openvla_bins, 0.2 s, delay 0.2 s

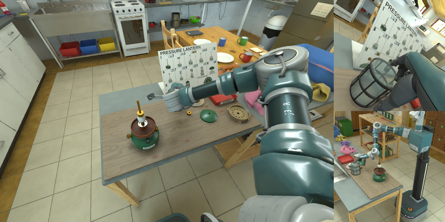R 48 -79 732, 11 32 94, 14 -94 30, 68, tips 15 -9 124, 18 103 125, 5 44 80, -10 40 66, -21 39 60. Base. Head -20 48. Camera 625, 0 -67 -74

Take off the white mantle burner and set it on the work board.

125 129 124 126 124 127 177 128 132 128 127 123 129 128 129 127 128 128 128 128 128 128 128 128 128 128 128
